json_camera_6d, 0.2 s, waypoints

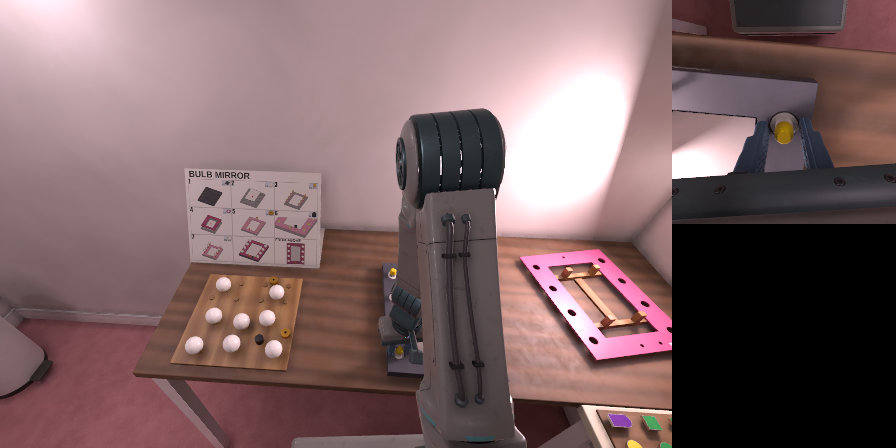R 154 306 769, 1 75 67, -99 7 -7, 31. Base. Camera 781, 0 -75 -67
{"arm": {"position": [0.154, 0.306, 0.769], "rotation": [0.104, 0.663, -0.742, -0.995, 0.074, -0.072], "gripper": 0.031}, "base": [0.000, 0.000, 0.000]}

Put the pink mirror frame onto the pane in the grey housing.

{"arm": {"position": [0.164, 0.284, 0.749], "rotation": [0.106, 0.663, -0.741, -0.994, 0.074, -0.075], "gripper": 0.036}, "base": [0.000, 0.000, 0.000]}
